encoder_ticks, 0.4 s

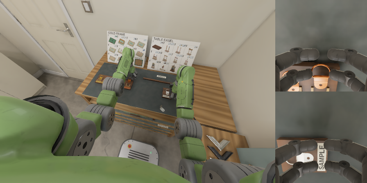R joints -5 0 65 46 123 144 -54, 548 -155 875, 0 0 -100, -100 -5 0, 8, tips 18 -12 131, 18 12 130, -18 12 130, -18 -12 131. L joints 3 38 37 22 140 118 -132, 663 233 858, 0 0 -100, 2 -100 0, 11, tips 18 16 129, 18 -11 128, -18 -21 131, -18 21 131. Torso joints 674. Base. Camera 104 18 1508, 54 14 -83, 25 -97 0
1989,2050,2782,2576,3450,3683,1432,8,18,-12,131,18,12,130,-18,12,130,-18,-12,131,2087,2477,2464,2295,3641,3392,544,11,18,16,129,18,-11,128,-18,-21,131,-18,21,131,674,0,0,2048

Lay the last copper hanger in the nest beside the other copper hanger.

1989,2050,2783,2576,3450,3684,1432,8,18,-12,130,18,11,130,-18,12,130,-18,-12,131,2088,2424,2499,2317,3638,3398,540,11,18,16,129,18,-11,128,-18,-13,127,-18,13,127,674,0,0,2048
